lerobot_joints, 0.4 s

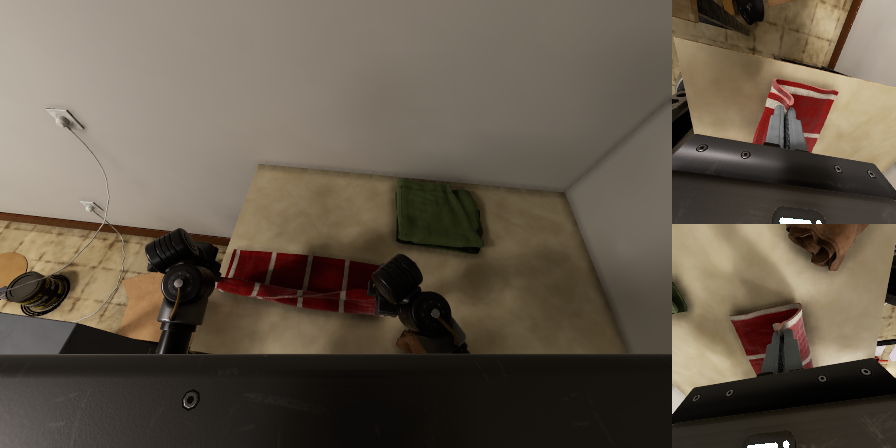R joints -5 8 -33 117 -4 -103 135, 337 -120 912, 12 -1 -99, -98 13 -13, 4. L joints -3 8 -3 111 37 -103 50, 396 328 912, 12 -2 -99, 98 -13 12, 4. Torso joints 944. Base. Head 0 58. Camera 119 0 1625, 53 0 -85, 0 -100 0
{"right_j1.pos": -4.7, "right_j2.pos": 7.8, "right_j3.pos": -33.3, "right_j4.pos": 116.6, "right_j5.pos": -3.8, "right_j6.pos": -102.9, "right_j7.pos": 135.5, "right_grip.pos": 3, "left_j1.pos": -3.3, "left_j2.pos": 7.6, "left_j3.pos": -2.7, "left_j4.pos": 111.4, "left_j5.pos": 37.0, "left_j6.pos": -103.3, "left_j7.pos": 50.1, "left_grip.pos": 3, "t1.pos": 944.2, "forward.pos": 0.0, "left.pos": 0.0, "turn_left.pos": 0.0, "pan.pos": 0.0, "tilt.pos": 58.1}

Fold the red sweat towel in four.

{"right_j1.pos": -1.2, "right_j2.pos": 2.7, "right_j3.pos": -26.2, "right_j4.pos": 107.6, "right_j5.pos": -2.3, "right_j6.pos": -101.5, "right_j7.pos": 126.3, "right_grip.pos": 0, "left_j1.pos": 3.6, "left_j2.pos": 6.4, "left_j3.pos": -3.1, "left_j4.pos": 100.6, "left_j5.pos": 35.8, "left_j6.pos": -101.8, "left_j7.pos": 50.2, "left_grip.pos": 0, "t1.pos": 944.2, "forward.pos": 0.0, "left.pos": 0.0, "turn_left.pos": 0.0, "pan.pos": 0.0, "tilt.pos": 58.1}
